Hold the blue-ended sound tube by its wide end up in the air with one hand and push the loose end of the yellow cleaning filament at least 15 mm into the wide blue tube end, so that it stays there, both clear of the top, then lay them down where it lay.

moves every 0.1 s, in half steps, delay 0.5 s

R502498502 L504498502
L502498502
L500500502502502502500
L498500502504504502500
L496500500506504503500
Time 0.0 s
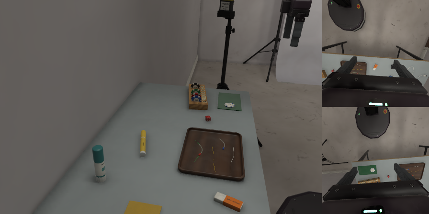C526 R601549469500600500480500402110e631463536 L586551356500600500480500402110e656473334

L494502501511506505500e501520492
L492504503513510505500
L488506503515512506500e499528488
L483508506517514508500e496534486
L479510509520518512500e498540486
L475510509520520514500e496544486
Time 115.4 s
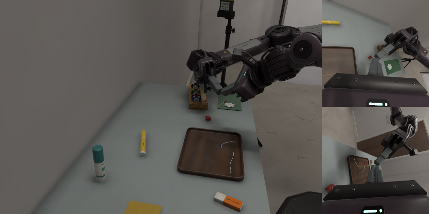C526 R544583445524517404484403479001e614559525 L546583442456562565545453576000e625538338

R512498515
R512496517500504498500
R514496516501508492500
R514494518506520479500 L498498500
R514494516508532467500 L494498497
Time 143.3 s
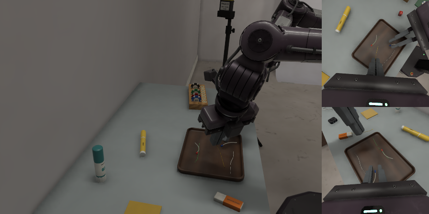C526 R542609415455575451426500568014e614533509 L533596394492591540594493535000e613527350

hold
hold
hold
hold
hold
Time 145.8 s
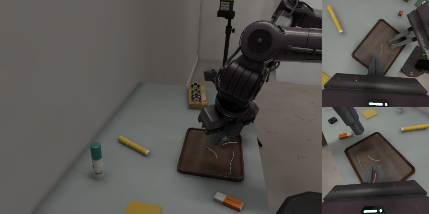C526 R542609415455575451426500568014e614533509 L533596394492591540594493535000e613527350

hold
hold
hold
hold
hold
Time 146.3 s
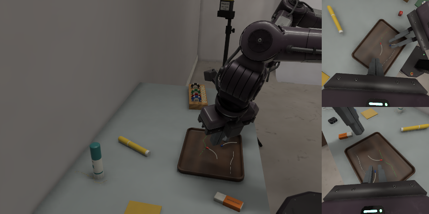C526 R542609415455575451426500568014e614533509 L533596394492591540594493535000e613527350

R504472502 L484492498503488506512
R505444505 L465484492505476509500
R510424517 L450478488506466513500
R516416530 L438474485506460519500e509508489
R522416546 L434472486508458519500
R525424557e525450553 L434472484508456519500
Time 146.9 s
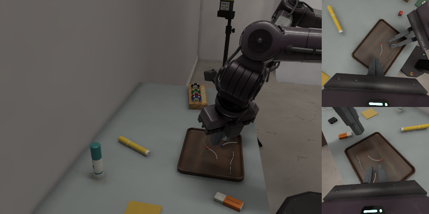C526 R542608416455575451426500568014e614532510 L532596394491591540593493536000e614527350

R528428563 L434474484509456521500
R528428563 L434472484509456521500
R530430563 L435472482508456519500
R530432563 L434470484509458521500
R527436559 L434472484509458521500
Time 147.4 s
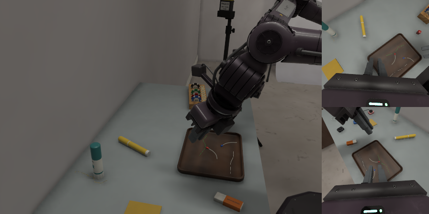C526 R546587423455574451426500568014e619518521 L516590389464585538575502566012e616529347

R523442554 L436472484508456519500
R519452542 L436474484508456519500
R516464530 L436474484508456519500
R510482517 L440474485506460519500
L448476488506464517500
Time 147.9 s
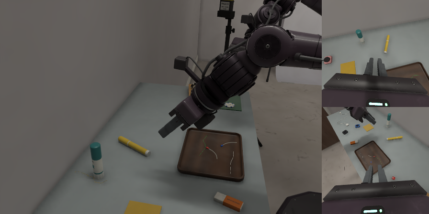C526 R553568440454574451426500568014e629509538 L497583384436573524541507591012e614532348

L460482489506470513500
L471484493503478510500
L488490497501488506500
hold
hold
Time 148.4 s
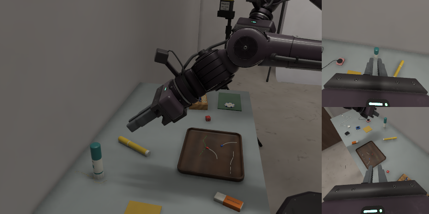C526 R556559449455574451426500568014e634506544 L479576380420559500502503600012e606533357

L502498502
hold
hold
R502506502e497506494 L504504502e495504509
R502520502e497520494 L504518502e497518508
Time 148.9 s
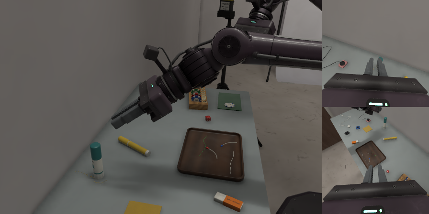C526 R556559449455575451426500568014e634506543 L473574378417555490488500599012e603533361

R502534502e498536496 L502532502e495534507
R502544502e496544497 L502544502e495544507
R502550502e494548499 L502548502e495548505
R502544502e494546499 L504542502e495544505
R502536502e496542497 L504536502e497540506
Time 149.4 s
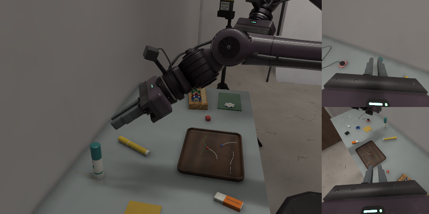C526 R556560449455575451426500568014e634508543 L473576378417555490488500599012e603535361

R504534502e498540496 L504534502e495540507
R504536502e498540496 L502534502e495542507
R502536502e498540496 L502532502e495540507
R502538502e496542497 L502536502e495540507
R502536502e496540497 L504534502e497540506
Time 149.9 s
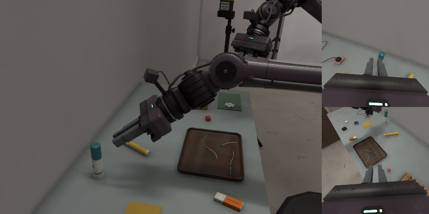C526 R556574449455575451426500568014e634520544 L473589378417555490488500599012e603546361

R502534502e498540496 L504534502e497540506
R502528502e500538496 L502528500e497538506
R502516502e499528494 L502516502e495530509
hold
hold
